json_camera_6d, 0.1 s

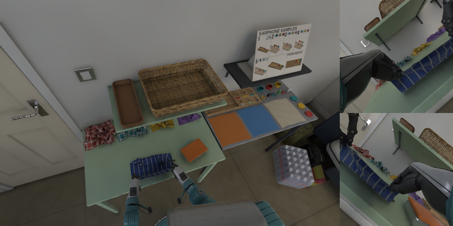R 12 339 1019, -40 3 91, -34 -93 -12, 0, tips 15 43 125, 21 51 126, 7 51 127. L -186 376 967, -7 -5 100, 9 99 6, 0, tips 14 -43 125, 22 -50 126, 4 -49 126. Base. Camera 1095, 6 -58 -81
{"right": {"position": [0.012, 0.339, 1.019], "rotation": [-0.850, 0.358, -0.386, -0.338, -0.933, -0.120], "gripper": 0.000, "thumb": [0.015, 0.043, 0.125], "index": [0.021, 0.051, 0.126], "middle": [0.007, 0.051, 0.127]}, "left": {"position": [-0.186, 0.376, 0.967], "rotation": [0.993, -0.092, 0.069, 0.087, 0.994, 0.061], "gripper": 0.000, "thumb": [0.014, -0.043, 0.125], "index": [0.022, -0.050, 0.126], "middle": [0.004, -0.049, 0.126]}, "base": [0.000, 0.000, 0.000]}

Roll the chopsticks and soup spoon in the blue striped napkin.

{"right": {"position": [0.009, 0.323, 1.020], "rotation": [-0.850, 0.354, -0.389, -0.376, -0.926, -0.022], "gripper": 0.000, "thumb": [0.018, 0.073, 0.111], "index": [0.019, 0.030, 0.116], "middle": [0.005, 0.039, 0.120]}, "left": {"position": [-0.191, 0.352, 0.968], "rotation": [0.993, -0.097, 0.070, 0.100, 0.994, -0.036], "gripper": 0.000, "thumb": [0.019, -0.073, 0.110], "index": [0.018, -0.028, 0.115], "middle": [0.005, -0.039, 0.120]}, "base": [0.000, 0.000, 0.000]}
